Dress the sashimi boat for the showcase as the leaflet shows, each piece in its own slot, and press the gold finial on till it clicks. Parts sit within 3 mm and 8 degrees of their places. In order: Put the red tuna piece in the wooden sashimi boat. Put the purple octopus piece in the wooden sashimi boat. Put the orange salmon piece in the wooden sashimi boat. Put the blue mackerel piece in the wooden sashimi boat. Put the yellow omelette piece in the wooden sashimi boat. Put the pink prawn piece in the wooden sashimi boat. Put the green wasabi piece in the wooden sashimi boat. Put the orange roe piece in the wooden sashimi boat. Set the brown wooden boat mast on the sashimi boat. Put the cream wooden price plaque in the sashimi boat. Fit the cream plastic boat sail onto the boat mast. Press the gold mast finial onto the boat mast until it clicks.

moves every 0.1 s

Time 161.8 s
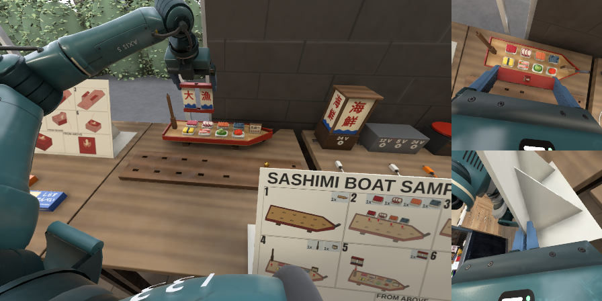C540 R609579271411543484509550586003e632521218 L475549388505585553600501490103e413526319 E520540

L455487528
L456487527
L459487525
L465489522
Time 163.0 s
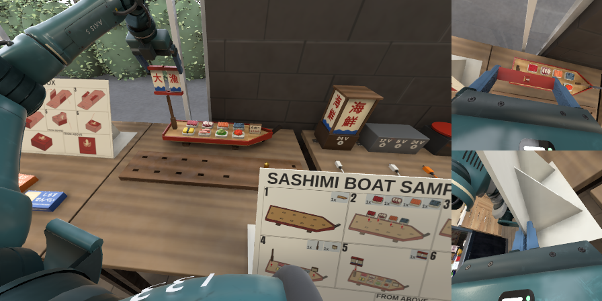C540 R609580271411544484509550586003e632521218 L447541404505585553600501490103e409525317 E520540

L494500512
L491500517
L490500519
L492501516
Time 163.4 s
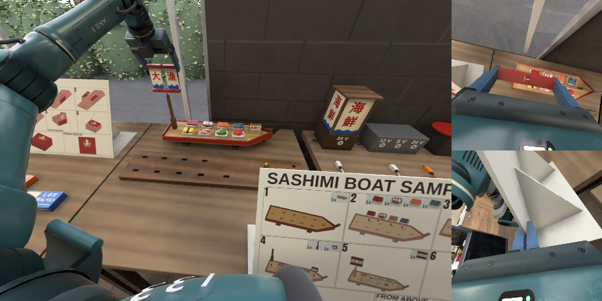C540 R609580271411544484509550586003e632521218 L443541412505585553600500490103e414524319 E520540

L495503511
L497505506501501500500
L499506502
L500504500500500500500
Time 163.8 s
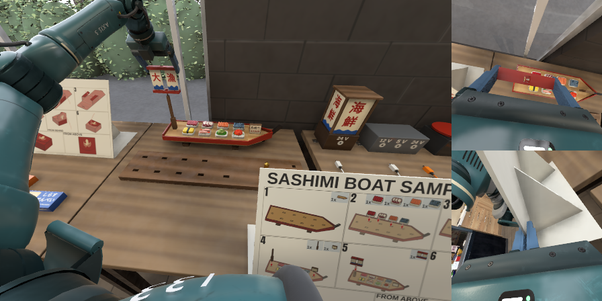C540 R609580271411544484509550586003e632521218 L442543414505585553599501490103e415525320 E520540

hold
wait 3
L499501500
L499503500500500499500
L498505500
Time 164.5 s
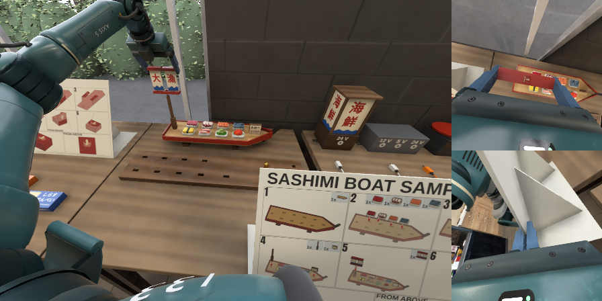C540 R609580271411544484509550586003e632521218 L442544414505585553599500490103e414525320 E520540

L499505500
L500505500
L500506499
L499506499
